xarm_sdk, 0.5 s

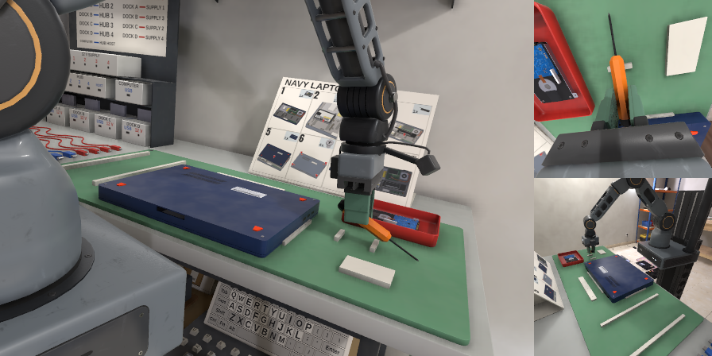R 535 -112 60, 3 -11 -99, -98 -19 -1, 18. Base. Camera -10 -317 257, 78 57 -27, 61 -78 12
arm.set_servo_cartesian([535.2, -112.2, 59.8, -179.7, -6.8, -79.3])
arm.set_gripper_position(167)
base.move(0.0, 0.0, 0.0)

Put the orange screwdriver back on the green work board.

arm.set_servo_cartesian([533.3, -99.0, 33.4, -179.5, -0.5, -79.3])
arm.set_gripper_position(157)
